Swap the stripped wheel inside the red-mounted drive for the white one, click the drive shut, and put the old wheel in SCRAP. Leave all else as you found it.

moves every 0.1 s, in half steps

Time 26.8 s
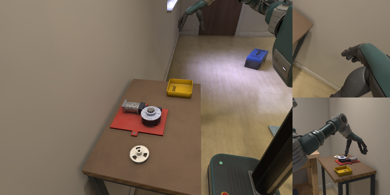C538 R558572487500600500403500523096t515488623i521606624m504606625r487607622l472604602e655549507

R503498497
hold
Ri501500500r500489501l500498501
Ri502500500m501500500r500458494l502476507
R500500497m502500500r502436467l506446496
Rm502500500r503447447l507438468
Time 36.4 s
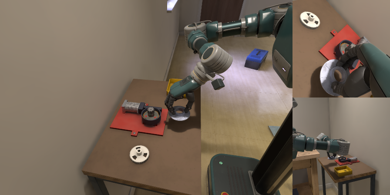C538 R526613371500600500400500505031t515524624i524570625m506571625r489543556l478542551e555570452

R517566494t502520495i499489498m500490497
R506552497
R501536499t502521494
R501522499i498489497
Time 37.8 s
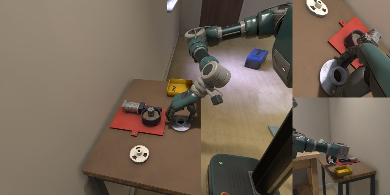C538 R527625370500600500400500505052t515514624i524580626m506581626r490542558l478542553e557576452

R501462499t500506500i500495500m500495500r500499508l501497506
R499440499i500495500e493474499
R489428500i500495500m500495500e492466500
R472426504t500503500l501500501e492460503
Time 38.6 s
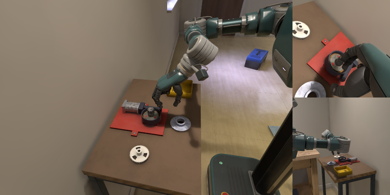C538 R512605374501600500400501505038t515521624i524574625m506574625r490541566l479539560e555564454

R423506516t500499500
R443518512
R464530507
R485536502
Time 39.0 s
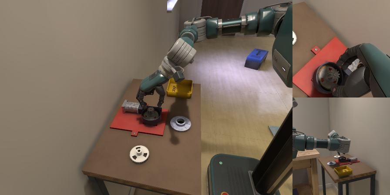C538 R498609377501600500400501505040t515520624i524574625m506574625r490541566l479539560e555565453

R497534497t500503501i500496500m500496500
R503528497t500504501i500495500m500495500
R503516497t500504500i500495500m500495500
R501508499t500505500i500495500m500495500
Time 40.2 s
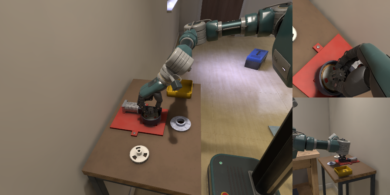C538 R498614377500600500400500505020t515529624i524563625m506564625r490541564l479539558e555568453

R503468497i498489497m499489496r500500497l501501497
R501454499l501500497
R501444499r500500497
R504446493i498489496r500500497l500500498
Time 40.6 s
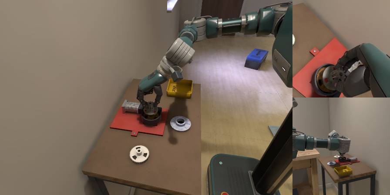C538 R498606377500600500400500505019t515530624i524563626m505564625r490541561l479539555e554563453

R510456477
R516468453r500501497l500501498e487492461
R525484425
R530494408
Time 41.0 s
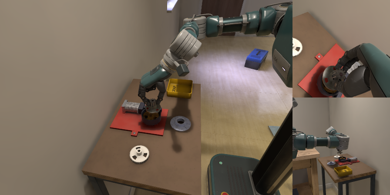C538 R501599368500600500400500505019t515529624i523563625m505563625r490541558l479540552e552560445

R534502401t501521493r500501498l500501499e484488417
R533516408e490494425
R526546427
R519568450
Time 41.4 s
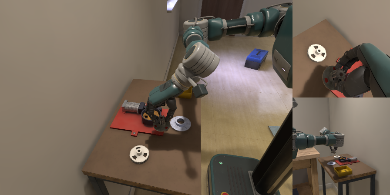C538 R507603349500600500400500505019t515529624i523563625m505564625r490542556l478541551e549560429

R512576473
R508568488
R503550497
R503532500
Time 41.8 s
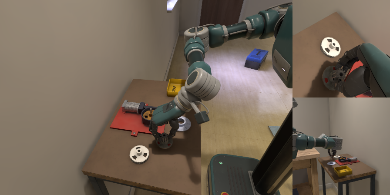C538 R508618345500600500400500505019t515529624i523563625m505564625r490542556l478541551e550567426

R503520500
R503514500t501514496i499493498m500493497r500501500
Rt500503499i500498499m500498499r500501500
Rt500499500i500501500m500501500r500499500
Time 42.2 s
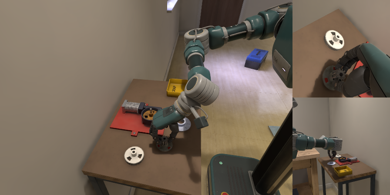C538 R508621345500600500400500505020t515529624i523563625m505564625r490543556l478541551e551569426

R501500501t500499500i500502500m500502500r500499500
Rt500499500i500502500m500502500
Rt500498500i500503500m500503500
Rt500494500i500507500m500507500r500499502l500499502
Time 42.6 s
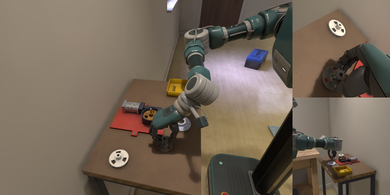C538 R508622345500600500400500505025t515526624i524566625m505566625r490542557l478541551e551569426

Rt500492500i500508500m501508500l500499504
Rt500494500r500499506l500499503
R501496499r500499504l501499505
R501480499l501499504e500498500
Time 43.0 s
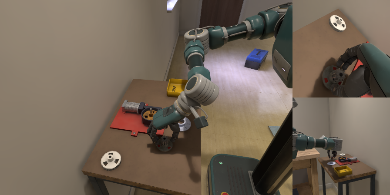C538 R508621345500600500400500505039t515519624i524573625m506574625r490540561l478540555e551569426

R501458501t500504500i500498500m500498500r500500505l501499504
R499436513t500506500i500495500m500495500
R493424529
R481440559t500502500i500499500m500499500
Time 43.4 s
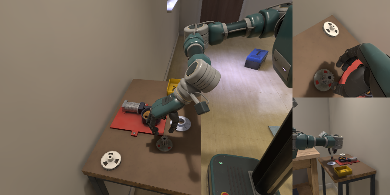C538 R507609348500600500400500505031t515524624i524570625m506570625r490540566l479539559e550563429

R473466589t501508498i500497499m500496499r500500499l500501499e506488579
R466488605t500501500i500499500m500499500r499500500l500501500e512500587
R466500605t501508498i500495499m500495498r500500498l500500499e518504587
R474514585t499497501i500501501m500500501r500500501l500500501
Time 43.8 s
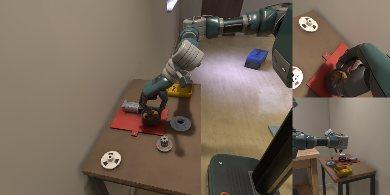C538 R500605369500600500400500505024t515528624i524567625m506568625r490540566l479539559e552561447

R483528557i500501501
R491544527i500502501m500502501r500500501
R498556509
R501548499t500499500
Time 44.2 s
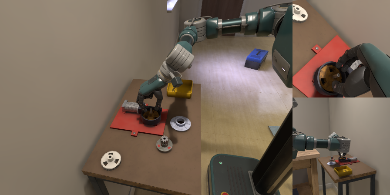C538 R498614377500600500400500505027t515526624i524568626m506568625r490540566l479539560e555565453

R501530499t500503500i500496500m500497500
R503514497t500506500i500494500m500495500
R501506499t500505500i500493500
Rt500505500i500493500m500495500
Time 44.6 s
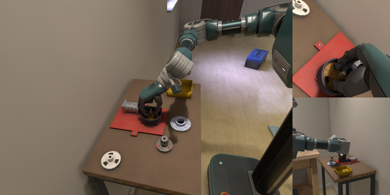C538 R498618377500600500400500505018t515530624i524563626m506564625r490540566l479539560e555567453

Rt500504500i500493500m500495500
R503500497t500504500i500493499m500495500
Rt500499500i500498499m500495500
Rm500495500
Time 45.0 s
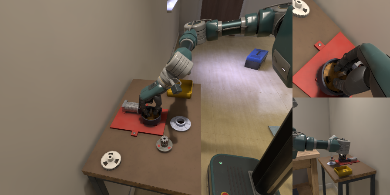C538 R498618377500600500400500505011t515532625i524558626m506559626r490540566l479539560e555568453

Rt501508498i499495499m500498499r500500499
Rt502515496i498491498m500495497r500500497l500500497
R503494497t502516495i498491497m500495496l501500497
R501484499i498491497m500493497r500500497
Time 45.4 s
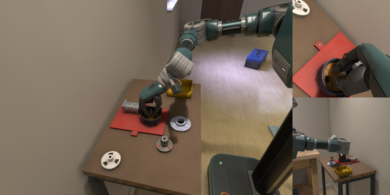C538 R498618377500600500400500505009t515534624i524557626m506558625r490540564l479539557e555567453

R501468499r500500497l501501498
R501454499t501514496r500500497l501500498
R501444499t501515496i498490497m499493497r500500497l500500498
R503442500t501517495i498489496m499492496r500500497l500500498
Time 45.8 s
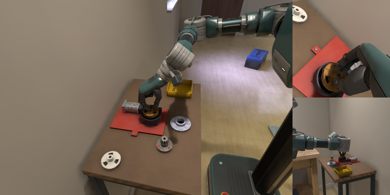C538 R498609377500600500400500505008t515534624i524557626m506558625r490540561l479540555e554563453

R512452514t502519493i497488495l500500498
R524466530t502520492m500491495r500501497l500501498
R540478551t502520493m500491496l500501498e522498553
R554490568e536508573
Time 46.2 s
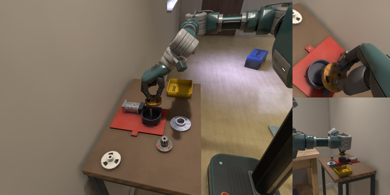C538 R502601383500600500400500505008t514534624i524556626m506558625r491540558l479541552e557559460

R562498581
R563498585r499501499l500501499
R565498584
R564500581
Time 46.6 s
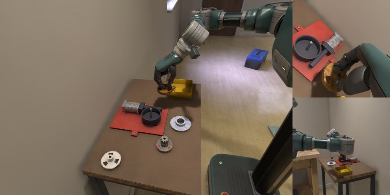C538 R516601402500600500400500505008t514534624i524556626m506558625r490541557l478542551e569560479

R564500581t503519493r500502499
R563502582
R562510581
R557520574t503517494i498490496m499492496
